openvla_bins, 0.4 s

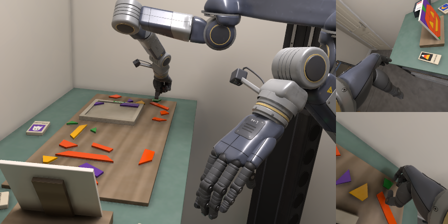R -46 -63 1554, -7 94 34, 13 -33 93, 19, tips 16 23 106, 17 71 108, 6 44 74, -10 40 66, -22 39 60. L 100 134 575, -7 93 35, 80 -16 58, 96, tips 15 12 123, 21 -106 124, 4 -106 125, -13 -107 122, -28 -104 102. Base. Camera 517, 7 -94 -35

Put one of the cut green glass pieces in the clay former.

126 129 130 129 127 128 50 128 128 128 128 128 128 128 128 128 128 128 128 128 128 128 128 128 128 128 128 128 255 128 128 128 128 128 128 128 128 128 128 128 128 128 128 128 128 128 128
